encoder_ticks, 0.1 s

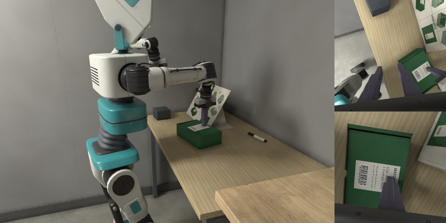R joints 91 2 -112 59 105 -70 -36, 538 6 870, 0 5 -100, 100 2 0, 0. L joints 127 52 -100 133 -72 89 -34, 344 193 1092, 21 4 -98, 91 -39 17, 40. Torso joints 391. Base. Camera -234 -1009 1342, 44 85 -29, 89 -46 -2
3088,2067,773,2724,3240,1256,1637,0,3496,2639,909,3559,1227,3065,1663,40,391,0,0,2048

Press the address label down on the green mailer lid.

3086,2068,775,2724,3240,1255,1635,0,3509,2728,938,3501,1345,3166,1490,40,391,0,0,2048
